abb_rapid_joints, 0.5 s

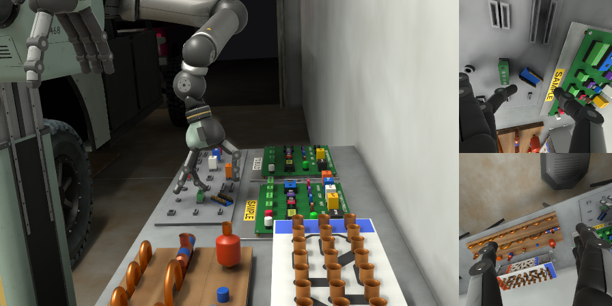R joints 160 58 -143 124 -84 32 51, 404 -359 374, 0 0 -100, 0 100 0, 126, tips 0 -75 145, 23 74 147, 0 74 147, -23 74 147. L joints 78 26 -104 114 -67 -35 11, 464 45 63, 31 -12 -94, 91 34 25, 61, tips 0 40 145, 23 -102 129, 0 -38 147, -23 -99 132. Torso joints 759. Base. Camera 929 -999 448, -37 89 -27, 93 37 -6
T_ROB_R: MoveAbsJ [160.5,58.4,-142.6,123.7,-83.9,32.2,51.0], vmax, fine, tool0;
T_ROB_R: g_MoveTo 126.1;
T_ROB_R: Set_thumb [0.0,-75.3,145.1];
T_ROB_R: Set_index [23.0,73.7,146.7];
T_ROB_R: Set_middle [0.0,73.7,146.7];
T_ROB_R: Set_ring [-23.0,73.7,146.7];
T_ROB_L: MoveAbsJ [78.0,26.1,-104.0,113.7,-66.6,-34.8,11.2], vmax, fine, tool0;
T_ROB_L: g_MoveTo 60.8;
T_ROB_L: Set_thumb [0.0,40.0,144.6];
T_ROB_L: Set_index [23.0,-102.3,129.4];
T_ROB_L: Set_middle [0.0,-38.5,146.5];
T_ROB_L: Set_ring [-23.0,-99.0,132.4];
Set_torso [759.4];
Set_base [0.0,0.0,0.0];

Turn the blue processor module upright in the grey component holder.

T_ROB_R: MoveAbsJ [160.4,58.4,-142.7,123.6,-83.9,32.1,51.0], vmax, fine, tool0;
T_ROB_R: Set_index [23.0,73.6,146.8];
T_ROB_R: Set_middle [0.0,73.6,146.8];
T_ROB_R: Set_ring [-23.0,73.6,146.8];
T_ROB_L: MoveAbsJ [67.4,36.5,-105.8,122.3,-38.5,-60.3,25.2], vmax, fine, tool0;
T_ROB_L: g_MoveTo 61.0;
T_ROB_L: Set_thumb [0.0,41.0,144.5];
T_ROB_L: Set_index [23.0,-102.6,129.2];
T_ROB_L: Set_middle [0.0,-38.4,146.6];
T_ROB_L: Set_ring [-23.0,-102.6,128.8];
